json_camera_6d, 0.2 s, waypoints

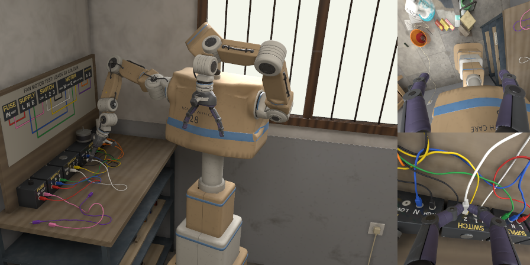R -547 131 1961, -45 83 34, 2 39 -92, 5, tips 0 -7 145, 0 14 146. L 16 -12 1407, -3 92 39, -90 -19 40, 126, tips 0 75 146, 0 -74 147. Base. Camera 981, 3 -92 -38
{"right": {"position": [-0.547, 0.131, 1.961], "rotation": [0.892, 0.411, 0.188, 0.016, 0.387, -0.922], "gripper": 0.005, "thumb": [0.000, -0.007, 0.145], "index": [0.000, 0.014, 0.146]}, "left": {"position": [0.016, -0.012, 1.407], "rotation": [-0.442, 0.335, -0.832, -0.896, -0.195, 0.398], "gripper": 0.126, "thumb": [0.000, 0.075, 0.146], "index": [0.000, -0.074, 0.147]}, "base": [0.000, 0.000, 0.000]}

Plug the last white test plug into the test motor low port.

{"right": {"position": [-0.540, 0.108, 2.016], "rotation": [0.889, 0.445, 0.105, -0.084, 0.383, -0.920], "gripper": 0.000, "thumb": [0.000, 0.023, 0.124], "index": [0.000, -0.034, 0.111]}, "left": {"position": [0.015, -0.012, 1.406], "rotation": [-0.442, 0.335, -0.832, -0.896, -0.194, 0.398], "gripper": 0.126, "thumb": [0.000, 0.075, 0.146], "index": [0.000, -0.074, 0.147]}, "base": [0.000, 0.000, 0.000]}
